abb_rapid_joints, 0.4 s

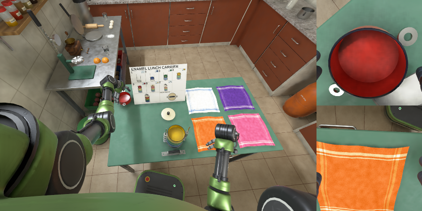R joints 3 -14 119 -35 -86 -122, 399 -300 952, -1 0 -100, -42 91 0, 126, tips 0 -75 146, 12 74 147, -12 74 147. L joints 24 32 49 34 -57 120, 659 421 877, 0 0 -100, 92 -40 -1, 126, tips 0 74 145, 12 -72 147, -12 -72 146. Torso joints 751. Base. Camera 101 15 1742, 52 11 -85, 21 -98 0
T_ROB_R: MoveAbsJ [3.1,-13.5,119.4,-34.6,-85.6,-121.8], vmax, fine, tool0;
T_ROB_R: g_MoveTo 126.1;
T_ROB_R: Set_thumb [0.0,-74.9,145.6];
T_ROB_R: Set_index [11.5,73.6,146.7];
T_ROB_R: Set_middle [-11.5,73.6,146.7];
T_ROB_L: MoveAbsJ [23.8,31.6,49.3,34.2,-56.5,119.6], vmax, fine, tool0;
T_ROB_L: g_MoveTo 126.1;
T_ROB_L: Set_thumb [0.0,73.6,145.3];
T_ROB_L: Set_index [11.5,-72.4,146.8];
T_ROB_L: Set_middle [-11.5,-72.2,146.5];
Set_torso [751.0];
Set_base [0.0,0.0,0.0];

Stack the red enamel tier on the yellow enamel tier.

T_ROB_L: MoveAbsJ [23.8,33.3,43.1,36.1,-52.7,116.2], vmax, fine, tool0;
T_ROB_L: Set_thumb [0.0,72.6,145.3];
T_ROB_L: Set_index [11.5,-71.4,146.8];
T_ROB_L: Set_middle [-11.5,-71.2,146.4];
